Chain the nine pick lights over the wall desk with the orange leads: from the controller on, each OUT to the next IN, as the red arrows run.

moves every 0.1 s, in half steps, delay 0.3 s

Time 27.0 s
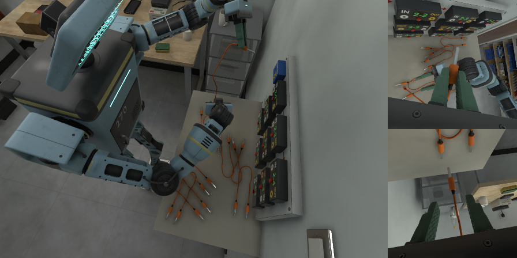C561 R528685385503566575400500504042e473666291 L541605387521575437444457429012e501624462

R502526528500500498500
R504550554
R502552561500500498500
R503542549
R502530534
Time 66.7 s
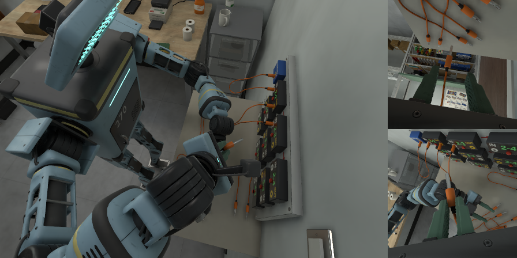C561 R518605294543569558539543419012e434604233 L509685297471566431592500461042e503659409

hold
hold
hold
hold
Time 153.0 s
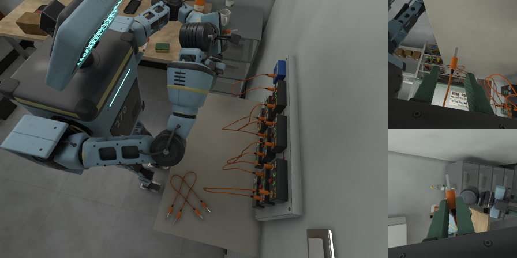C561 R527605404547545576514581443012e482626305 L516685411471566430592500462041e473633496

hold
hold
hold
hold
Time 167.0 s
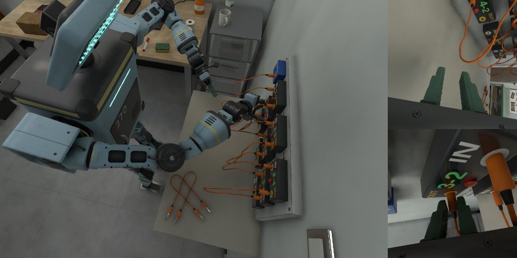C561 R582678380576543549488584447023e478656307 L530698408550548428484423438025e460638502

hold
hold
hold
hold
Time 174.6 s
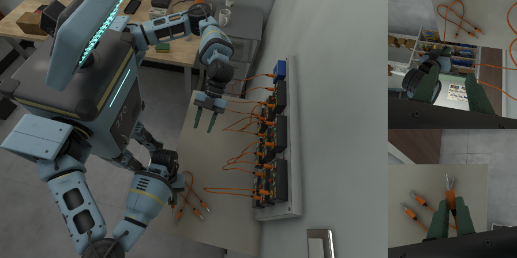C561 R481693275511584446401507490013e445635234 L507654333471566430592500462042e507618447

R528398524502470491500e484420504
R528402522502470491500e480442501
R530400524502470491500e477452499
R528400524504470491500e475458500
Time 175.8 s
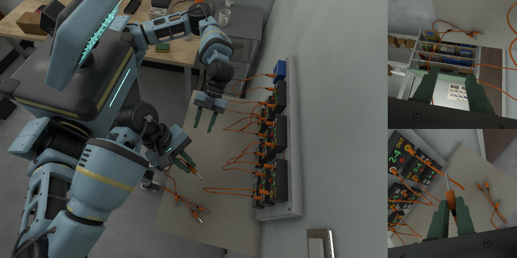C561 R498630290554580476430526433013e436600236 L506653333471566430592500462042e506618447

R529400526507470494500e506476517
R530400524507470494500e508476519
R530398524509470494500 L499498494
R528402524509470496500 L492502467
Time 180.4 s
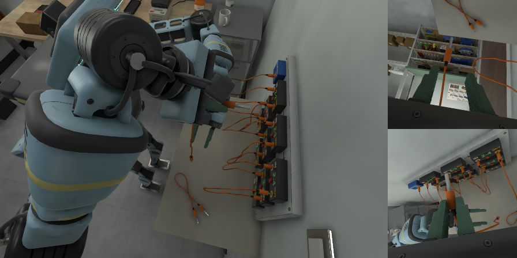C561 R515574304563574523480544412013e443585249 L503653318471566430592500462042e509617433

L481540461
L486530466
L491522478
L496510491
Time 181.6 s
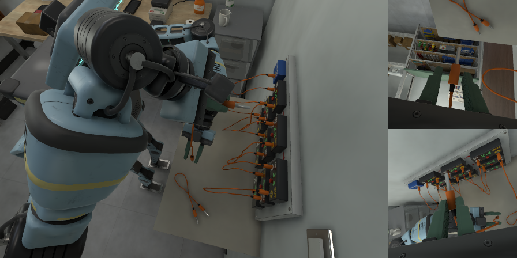C561 R515574304563574523480543412013e442585249 L496666307472565429592498462017e509621423

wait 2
R501544512504498501500e496520481 L510508524500504484500
R503590522508498500500 L519518549501508469500
R504610526510500498500 L524522558502510463500
R502606528510500498500 L521522557504510462500
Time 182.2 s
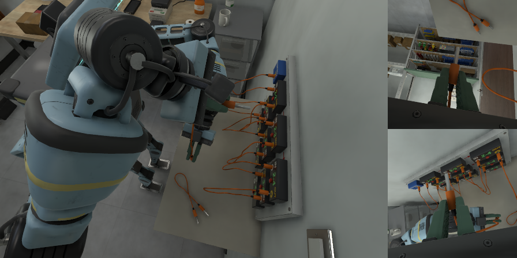C561 R515574304563574523480544412013e442586248 L496666308473565429592497461012e509620425

R500606529510500500500 L521520557504510462500
R500606527510500500500e496548474 L521522557502510465500e489466540
R502606526510498500500e497546476 L522522559502510465500
R502604528510498500500e499548480 L521522557504510462500
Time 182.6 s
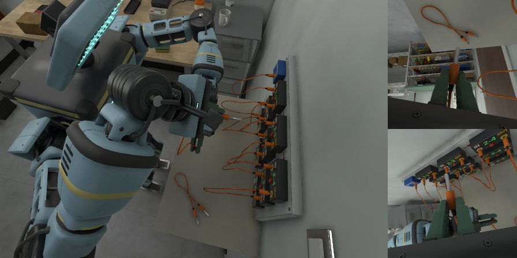C561 R515598310564572528481550415013e442599240 L501671320487572432585472455012e508613434

R503606530510500500500 L521522557504510462500
R501602531510500498500 L521520557502510463500
R501604533510500498500 L519524557502510465500e495534557
R500602537510500498500 L521524557502510465500e495560567
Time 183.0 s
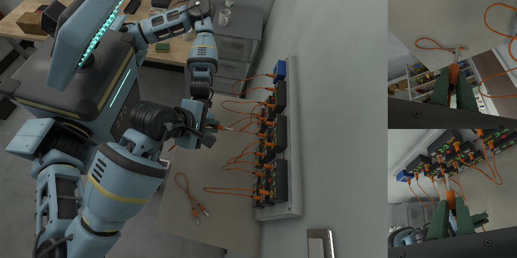C561 R516619315564570533482555419013e442607236 L505675331501574433572453449012e506608441

R499600541510500500500 L523524556504510462500e491564568
R499600541510500500500 L521522557504510462500e484550563
R498600544510498498500 L521522557502508463500e478536558
R498598546510498498500 L521522557502508463500
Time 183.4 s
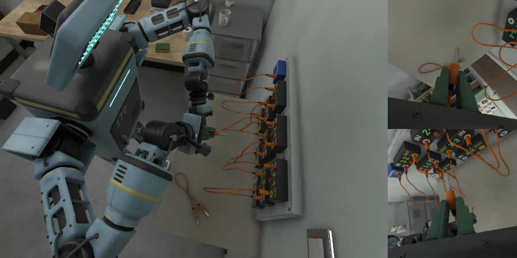C561 R516641323565566538482562423013e445618235 L510680344516573433553437444012e504614453

R503598549510500498500 L521524557502510463500
R507596550510500498500e529576530 L522524559502510463500
R510594551510500498500e526576533 L522522559502510463500
R512594553510500498500e521582538 L523522556502510463500
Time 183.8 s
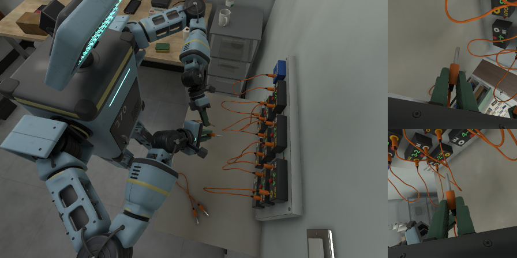C561 R516666334565562544484568428013e452636239 L515685358533566433526425439012e498626469

R514592552510500498500e514582542 L534524548502510463500
R521590548510500498500e510578543 L547530536503510467500
R550572532508500498500e513552540 L571530504501506477500
R578550511e520520534 L590528471500502490500
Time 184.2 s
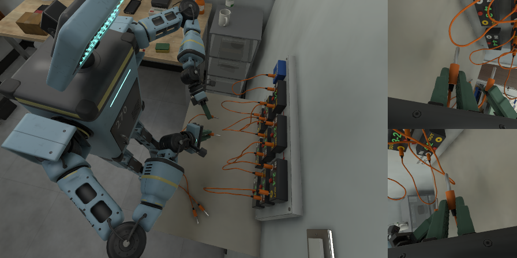C561 R518684344566558547484572433013e456649245 L519690369544557431502422438012e491632479

R599524492502500500500e527488529 L599524451
R604508480e532468525 L595524449500500500500
R594498479e532462523 L582520456
R574498483e528468522 L566516464
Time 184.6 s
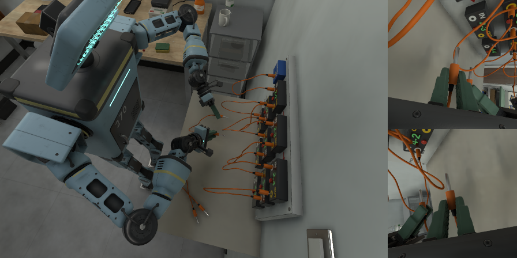C561 R531701351566555551485576437013e461659256 L537697369550549429486423437012e494639475

R541498491 L536508479
R514498497 L511502493
hold
hold
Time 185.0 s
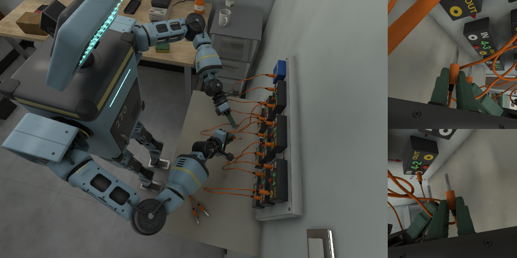C561 R548702347567555551485576437013e466654260 L552701360550549428485423438012e500640465

hold
hold
hold
L500500500
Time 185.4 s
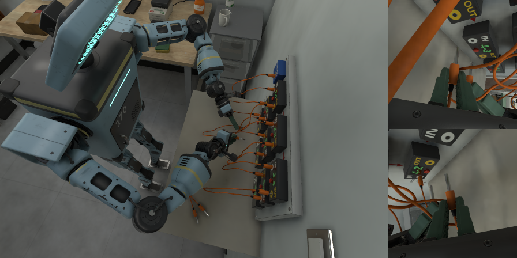C561 R550701347567555551485576437013e467653260 L554701360550549429486423438012e501640463

hold
R514504491 L517506502
R541512472500502500500 L546516504
R554514469 L562516500500502498500
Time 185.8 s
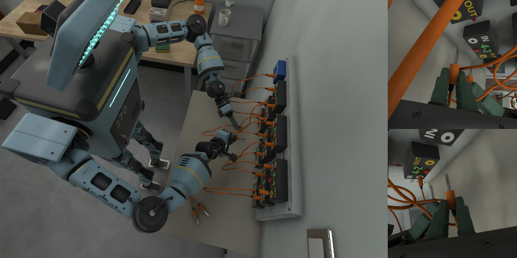C561 R550701347567555551485576437013e467653260 L554701360550549429486423438012e501640463

R553508480 L556508495
R542502488 L541502493
R531500493e518472523 L532500495
R525500494e515474521 L525500494
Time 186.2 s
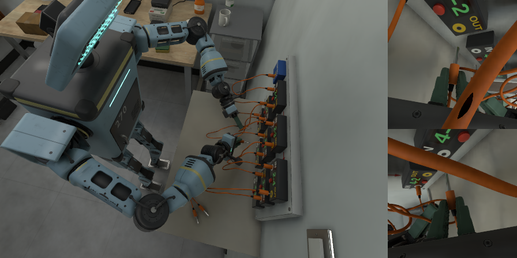C561 R558704342567554550485576437013e470649264 L563703360550548428485423438012e503642459

R523500495e515476521 L525498494
R523502495 L525498494
R523502495 L525498494
R525504494 L529498493
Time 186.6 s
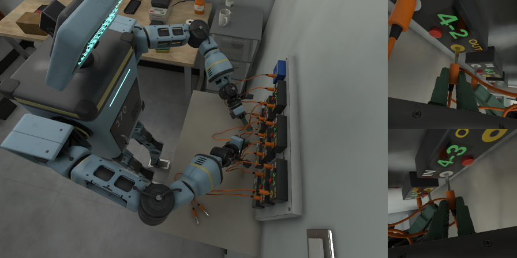C561 R564703340567554550485576437013e472645267 L569704358550548428485423438013e504641455

R527504494 L529500493
R533504490 L533500492
R539504489 L539500491
R542502486 L539500491
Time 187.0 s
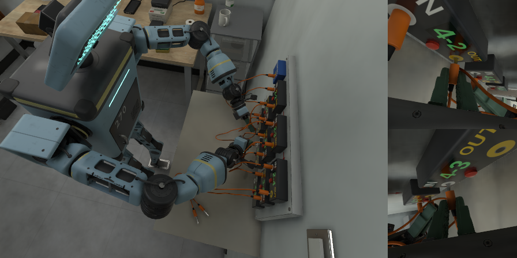C561 R568703340567554551485577438013e477636275 L573704358549549428485423438013e506640451

R542502486e511492539 L533500492
R530502489e504504519 L533500492
R526502490e502506508
Re501506504
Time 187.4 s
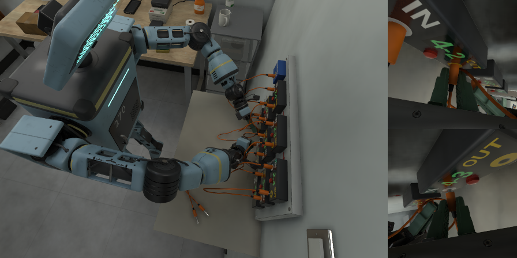C561 R571703339566554552486577437013e479629283 L576704357549549428485423438013e506640448

hold
hold
R517504492 L519500496
R509502494500504498512 L506500499499496496512
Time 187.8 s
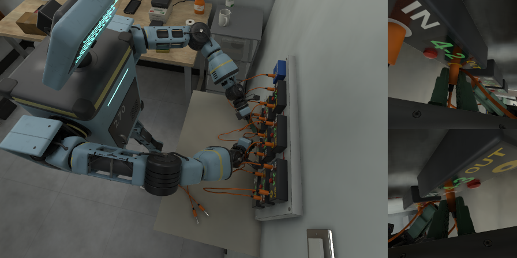C561 R572703339566555552486576437013e480629285 L576704357548549428485423438013e507640448

R507502494 L504498499
L500502498500500498500
hold
hold
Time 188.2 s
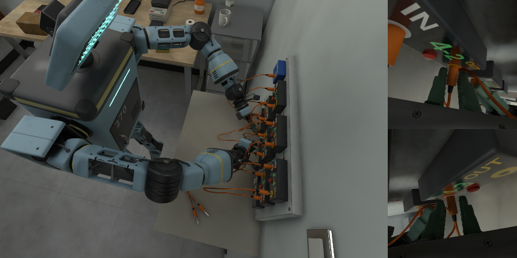C561 R573703338567554550485576437025e479631281 L576704357550549428485423438024e506640450

L502500500
hold
hold
hold
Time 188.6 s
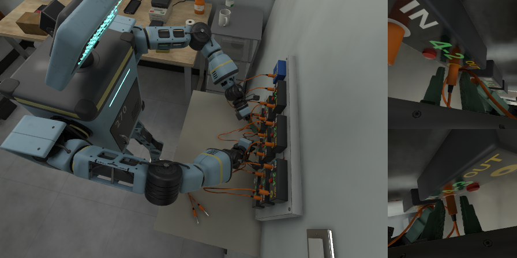C561 R573703338567554550485576437025e479632280 L576703357550548428485423438025e506641449

hold
hold
R498498500
hold
R500500500
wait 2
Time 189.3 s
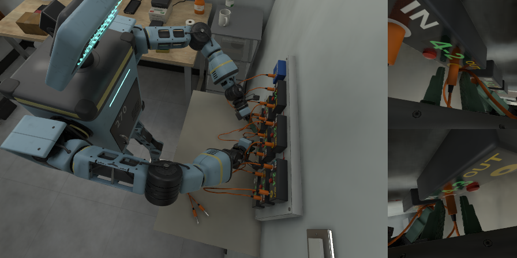C561 R572703338567554550485576437025e478632280 L576703357550548428485423438025e506641450

R481500504 L483498506
R462496505e471558427 L466496512
R456490496e468550431 L456496514
R459484499 L458492514500500500500
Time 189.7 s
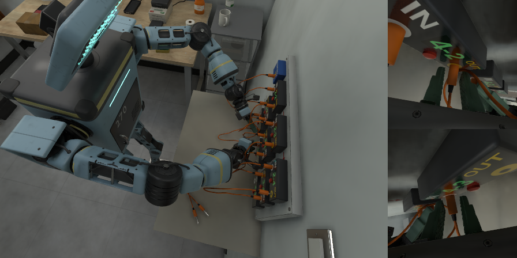C561 R572703338567554550485576437025e479632280 L576703357550548428485423438025e506641450

R453492502 L455494519
R429492504 L432496526e479494552
R406486503 L409490533e468494567
R396480503 L397486536e459498571
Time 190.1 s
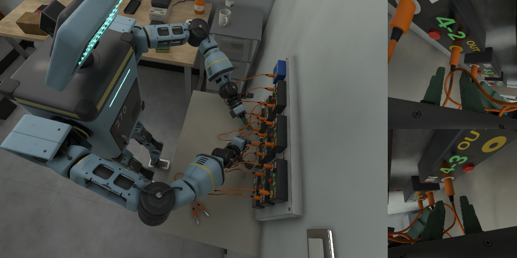C561 R564702339567555550485576437025e472642266 L568702360550548428485423438024e503640457

R394478504 L395484536e456500568
R393488500498502500500 L396490538e455502564
R397494491496504501500 L398492538
R413500469486510501500 L399486533500500502500
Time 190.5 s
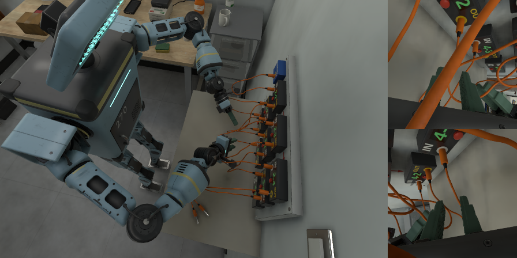C561 R545699339567555550485576437025e462651253 L550700367550548428485423438025e497640471

R428514445477516505500 L397486526499498506500
R447522432473520508500 L416486503500496518500e485488516
R465526426471522509500 L439488477498494529500e519478483
R476528423469522509500 L460490460500492535500
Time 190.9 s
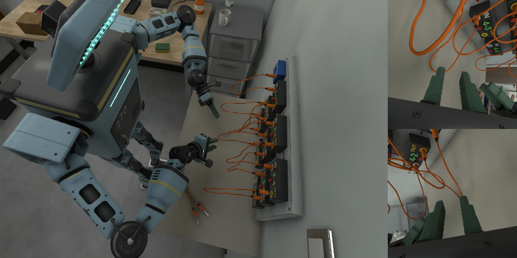C561 R524697336569557544482573434025e452655244 L527698375550549429485423437025e486640484

R480530421470522511500e491488490 L473494453500490537503
R480522422472522511500e494484491 L477488452498490537500
R480524422472522513500e494488493 L477488452498490537504
R480526422472522513500e497492495 L477492454498490537500
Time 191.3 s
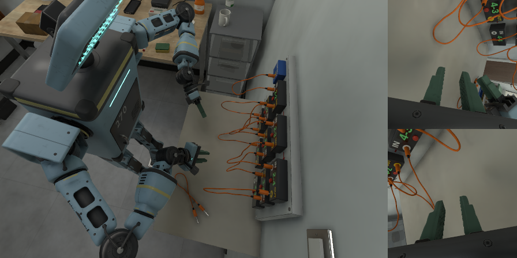C561 R514703318570569516465554424025e447653239 L512695371542559431506422438025e490636480

R482524420472522513500e497492495 L479490454498490537503
R482524420473520515500e497494495 L479490452498490537500
R482522422473520516500e497494497 L479490452498490535500
R483522424475520516500e498496498 L477490454498490535500
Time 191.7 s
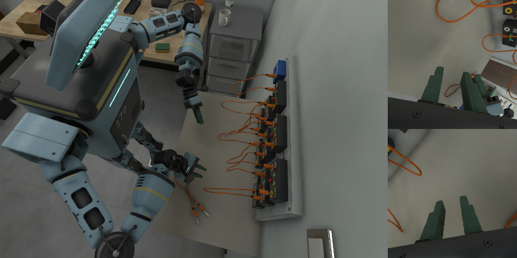C561 R509708301565576490448534422025e445651237 L507693361529568433533427440032e498631469

R483522428477520516500e498498498 L477488454498490537505
R484520438479516515500 L477492452498490537500
R488514449484514512500 L479492452498490535500
R494508473491508506500 L477490454498490535500
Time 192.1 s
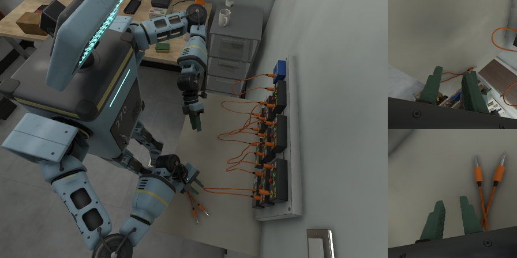C561 R505713284552578466434512426025e444650236 L502690350514574434556439444036e503627459

R496502493 L480490457500492535500
L488494474499496521500
R500500500 L496498491499498506503
hold
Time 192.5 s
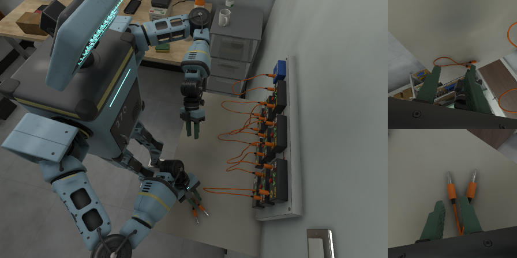C561 R503715275543578454427500431025e444650236 L497688340499575434575457450037e507626449

L500500502500500500500
hold
L500500500
hold
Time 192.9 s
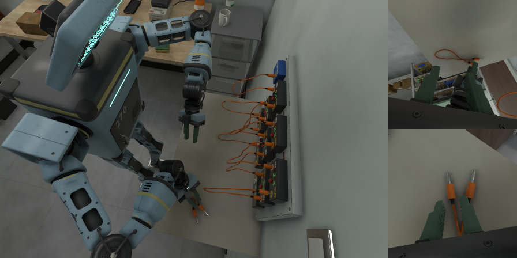C561 R503715275543578454428500431025e444650236 L496688338495575434578461451040e507627448

hold
R514522491500502500500
R525542482
R523540482
R513524487e503502503
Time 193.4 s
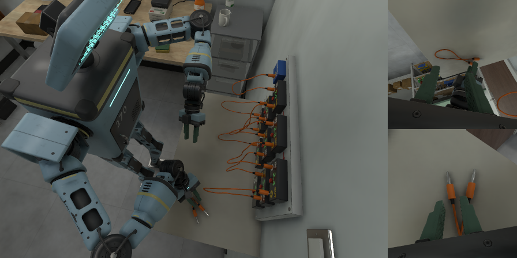C561 R504717275543578454427500432025e444651237 L496688338495575434578461451040e507627448

R505512493
hold
hold
R502504498500500500475
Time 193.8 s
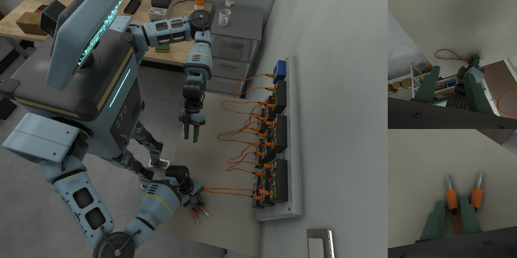C561 R508723272543578454427500432025e445653237 L496688338495575434578461451040e507626448

hold
R502504500
hold
hold
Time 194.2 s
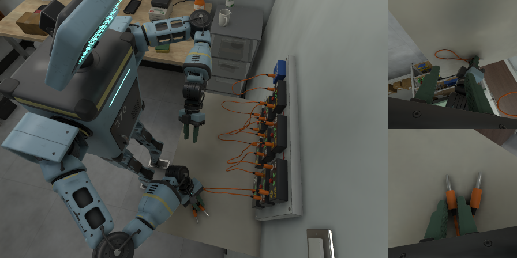C561 R507723272543577453427500432013e445653237 L496688338495575434578461451040e507627448

hold
R495474503
R488442509502498500500
R479414517503494497500
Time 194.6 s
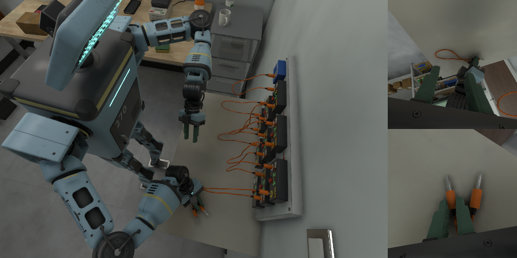C561 R507723272543577453427500432012e445653237 L496688338495575434578461451040e507627448

R469404526505490495500e481456478
R472400531506486492500e481452478
R481400533508484492500e483454481
R489398533509484494500e486456485
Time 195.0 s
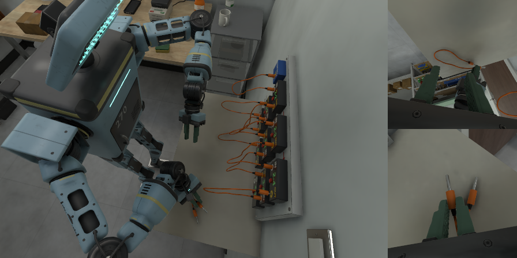C561 R504709274546578457429502429012e442649235 L496688338495575434578461451040e507627448

R493396532509484494500e487454489
R497394533511484493500e488452492
R501396533511484493500e490454494
R507396531511484493500e493454495
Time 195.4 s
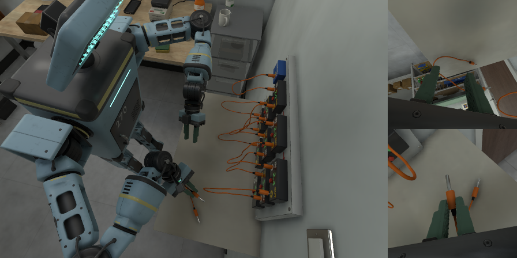C561 R500687282555577468438511422012e439638230 L496688338495575434578462451040e507627448

R511396530511484493500e493454497
R511396530511484493500e496456501
R511394528511484493500e497458503 L500500498500500502500
R511396530511482493500e497458505 L499500486499496515500
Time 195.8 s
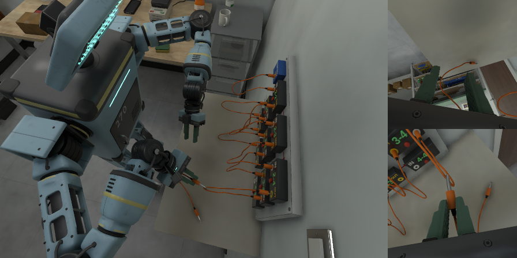C561 R501664289562576481449521416012e436628229 L496688338495575434578462451040e507627448

R513394530511482493500 L500494471498492527500
R513396530511484495500 L496494466500490535500
R511396530511484495500 L496494466498490535500e507518476
R511394530511484495500 L498494464497490533500
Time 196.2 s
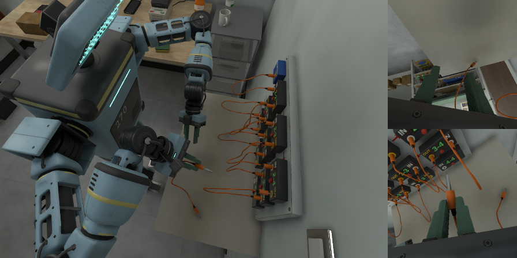C561 R504637296568574497463531412012e436616230 L496687335489574433583470453040e508628446

R511396530512484497500 L499492459497492531503
R510410526510484498500 L501490451498494527500
R508430519507488496500e507474515 L507492449500494518500
R504460509505494497500e502484508 L505496466500496508500
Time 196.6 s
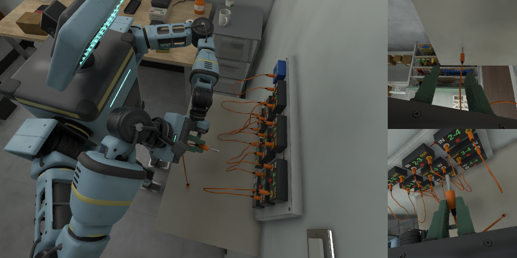C561 R506617302569572510473538412012e438611232 L495686328477569431591489459040e509631442

Re498494502
L498502500
R500500502500500500500
hold
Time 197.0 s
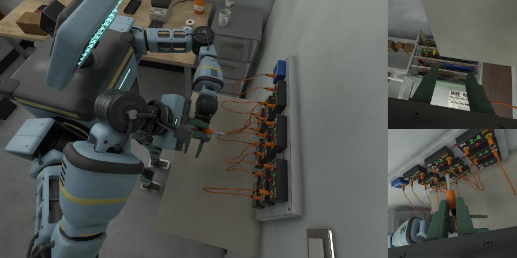C561 R507605305569570519480543412012e440605236 L496685319471566430592500462043e509636434

hold
hold
hold
hold
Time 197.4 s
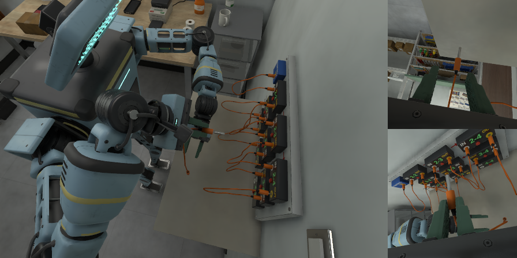C561 R507605306569570519481543412012e440605236 L496685319471566430592500462043e509636434

hold
hold
hold
hold
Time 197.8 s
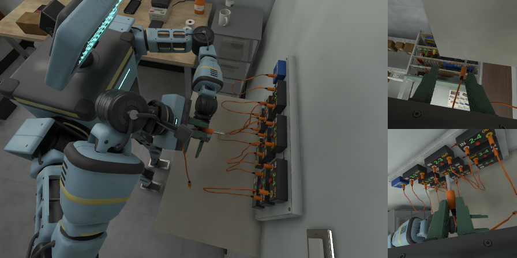C561 R507605306569570519481543412012e440605236 L496685319471566430592500462043e509636434

hold
hold
hold
hold
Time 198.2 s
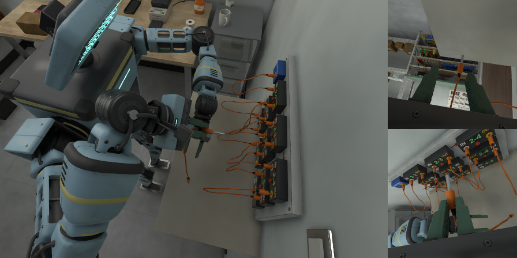C561 R507605306569570519481543412012e440605236 L496685319471566430592500462043e509635434

hold
hold
hold
hold
